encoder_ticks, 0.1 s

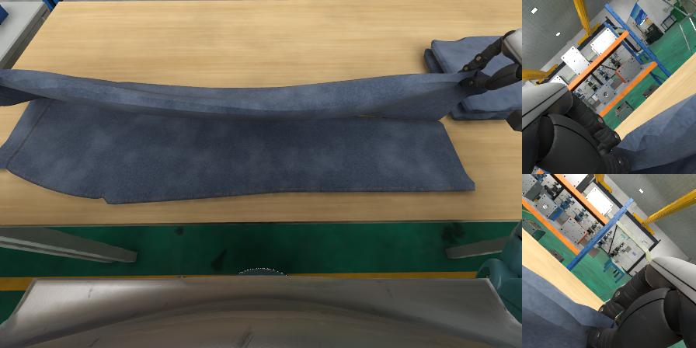R joints 18 28 27 129 42 -75 -3, 520 -390 147, 52 3 -85, 85 4 52, 0, tips 16 35 125, 22 50 126, 3 46 124. L joints 12 46 38 106 69 -64 -19, 518 518 152, 51 -6 -86, -85 9 -52, 0, tips 16 -35 125, 22 -50 126, 5 -49 125. Torso joints 227. Base. Head 0 63. Camera 165 0 440, 45 0 -89, 0 -100 0
2255,2365,2360,3521,2521,1194,2016,0,16,35,125,22,50,126,3,46,124,2182,2572,2481,3249,2837,1324,1828,0,16,-35,125,22,-50,126,5,-49,125,227,0,0,2048,2048,2770

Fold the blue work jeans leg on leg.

2160,2320,2418,3559,2559,1263,1961,0,19,65,111,18,28,114,5,40,120,2142,2529,2535,3247,2904,1331,1733,0,19,-65,112,18,-29,115,5,-40,120,227,0,0,2048,2048,2770
